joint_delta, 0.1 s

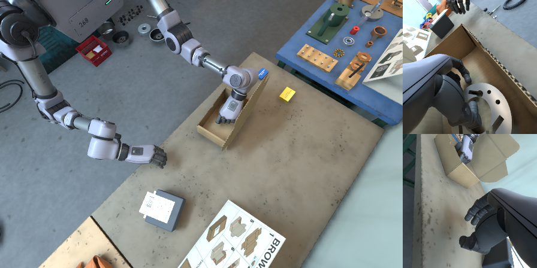R joints -10 23 121 43 -55 -42, 468 -279 49, 40 0 -91, 65 71 29, 32, tips 15 24 124, 23 70 125, 5 70 125, -13 71 122, -33 72 110. L joints 43 -11 53 28 -91 -81, 592 59 8, 0 0 -100, 1 100 0, 23, tips 16 -20 108, 23 -73 110, 5 -43 74, -11 -40 66, -27 -37 59. Torso joints 445. Base. Camera 745 -295 802, -24 26 -93, 82 57 -5

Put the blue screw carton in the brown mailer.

Rt500500500i500501500m500501500r500501500l500500500 L498499515499489506499t500501500i500500500m500500499r500500500l500500500 B500500500
